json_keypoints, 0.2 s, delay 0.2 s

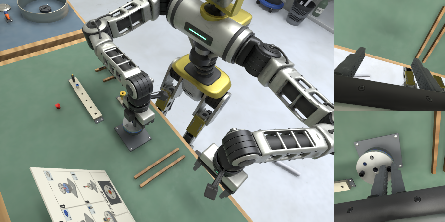R 416 34 103, 0 0 -100, 15 99 0, 9. L 422 331 173, 0 0 -100, -10 -100 0, 90. Base. Camera 699 308 756, -50 -31 -81, -67 73 14
{"right": {"points": [416.4, 33.7, 223.3, 414.2, 19.5, 103.3, 418.4, 48.0, 103.3]}, "left": {"points": [421.6, 330.4, 292.6, 416.8, 276.0, 172.5, 427.4, 385.2, 172.7]}, "base": [0.0, 0.0, 0.000]}

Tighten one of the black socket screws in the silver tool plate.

{"right": {"points": [417.1, 33.7, 223.3, 408.8, 28.6, 103.3, 425.7, 39.3, 103.3]}, "left": {"points": [421.8, 330.5, 292.4, 417.0, 276.1, 172.3, 427.6, 385.3, 172.5]}}
